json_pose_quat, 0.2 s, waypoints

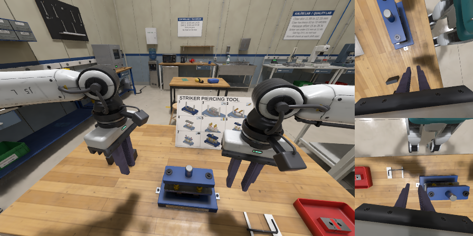R 374 -139 164, 0 0 -100, 16 99 0, 30. L 382 189 181, 0 1 -100, -99 12 0, 20. Base. Camera 159 10 499, 86 9 -51, 11 -99 0
{"right": {"position": [0.374, -0.139, 0.164], "rotation": [0.001, -0.080, -0.997, 0.001], "gripper": 0.030}, "left": {"position": [0.382, 0.189, 0.181], "rotation": [0.002, -0.663, 0.749, 0.002], "gripper": 0.020}, "base": [0.000, 0.000, 0.000]}

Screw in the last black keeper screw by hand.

{"right": {"position": [0.365, -0.156, 0.150], "rotation": [0.001, 0.099, -0.995, 0.001]}, "left": {"position": [0.389, 0.162, 0.181], "rotation": [0.000, -0.672, 0.740, -0.001]}}
